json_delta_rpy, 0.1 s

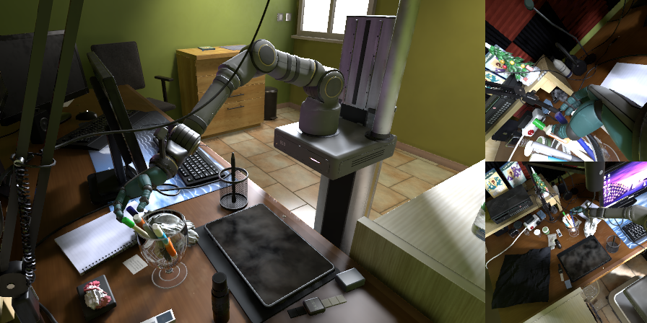R 733 167 170, 41 90 -17, 79 -44 -42, 28, tips 12 19 105, 18 59 105, 4 60 106. Camera 799 670 519, -48 -75 -46, -84 54 0

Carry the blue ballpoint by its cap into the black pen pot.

{"arm": {"position": {"x": -0.5, "y": -0.9, "z": 0.8}, "grip": 0.18, "index": {"index_x": 0.0, "index_y": -2.5, "index_z": 0.1}, "middle": {"middle_x": 0.0, "middle_y": -1.4, "middle_z": 0.1}}}
